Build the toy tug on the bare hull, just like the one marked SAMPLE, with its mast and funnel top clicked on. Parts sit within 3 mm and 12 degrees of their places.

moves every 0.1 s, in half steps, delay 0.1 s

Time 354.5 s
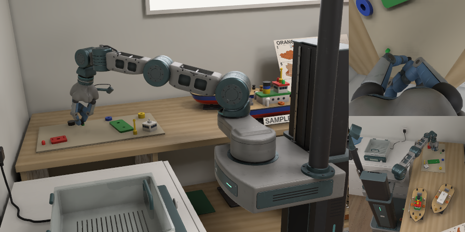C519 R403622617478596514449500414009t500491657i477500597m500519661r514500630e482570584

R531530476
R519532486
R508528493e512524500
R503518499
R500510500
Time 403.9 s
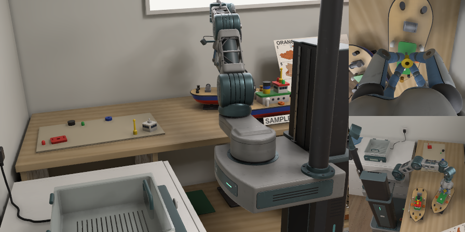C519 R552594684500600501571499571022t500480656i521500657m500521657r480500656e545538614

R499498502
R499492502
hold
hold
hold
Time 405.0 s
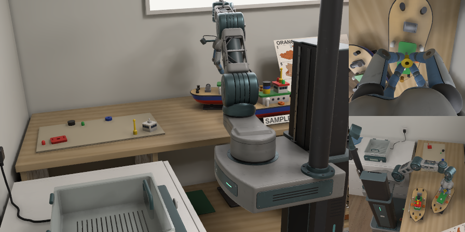C519 R552594684500600500571500571023t500479656i521500657m500521657r479500657e548537614

R500508500e482510508
R498508499
R497508501
Ri487500493
hold
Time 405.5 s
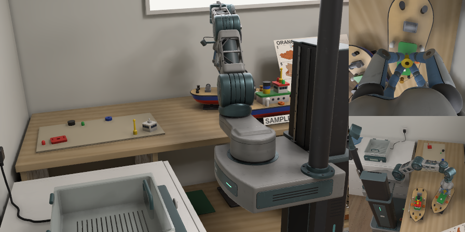C519 R553596684500600500571500571023t500479656i521500657m500521657r479500657e545539615

hold
R498500499
R498502499
R499510502
R499520502
R499530502
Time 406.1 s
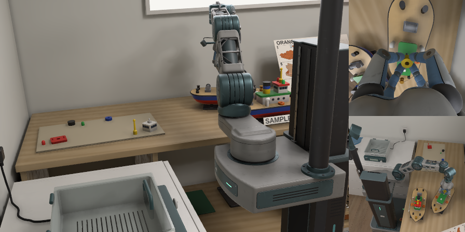C519 R553597684500600500571500571023t500479656i521500656m500521657r479500657e542541617

R498534499
R498530499
R498524499
R500514500
hold
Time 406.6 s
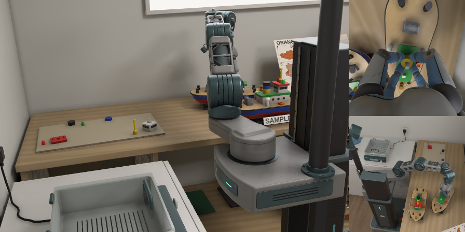C519 R553604684500600500571500571023t500479656i521500656m500521657r479500657e537548619

hold
Rt500505498i490499496m500489495r510499496
Rt500502500i497500499m500496499r503500499
Rt500499500i501500500m500501500r499500500
Rt500497500i503500500m500503500r497500500
Rm500503499
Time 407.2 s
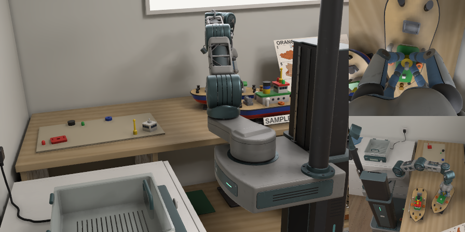C519 R553604684500600500571500571025t500478657i522500657m500522657r478500657e537548619

Ri502500500
Ri501500500m500501500
hold
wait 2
R500488500
R500474500
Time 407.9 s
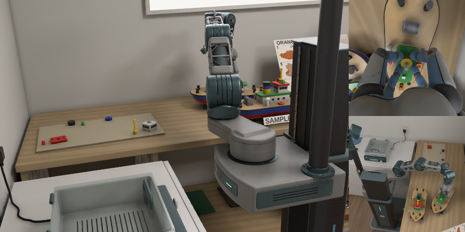C519 R552604684500600500571500571030t500476657i524500656m500525657r476500657e537547619

R498456499
R490440492500496500500t500499500m500501500r499500500
R470434472499478502500t500498500i501500500r498500500e540438449
R446436452501458503500i502500500m500502500e521444436
R422452439502442501500t500498501i502500501e506450430
